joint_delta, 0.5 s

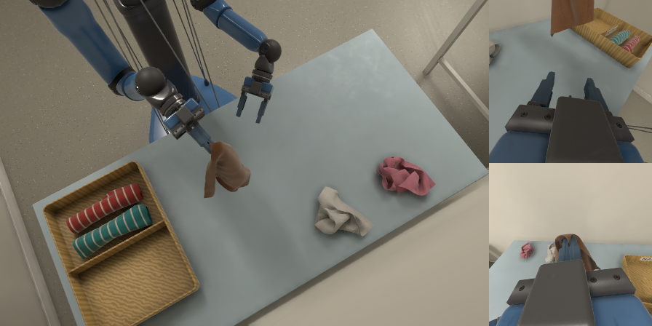R joints -20 9 134 -5 -68 3, 585 -53 445, 93 25 -26, 26 -97 0, 2. L joints 16 -18 115 61 -71 -74, 442 125 172, 58 -70 -42, -77 -64 -1, 60. Torso joints 759. Base. Camera 932 -107 1318, -29 12 -95, 49 87 -4

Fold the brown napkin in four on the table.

B500500500
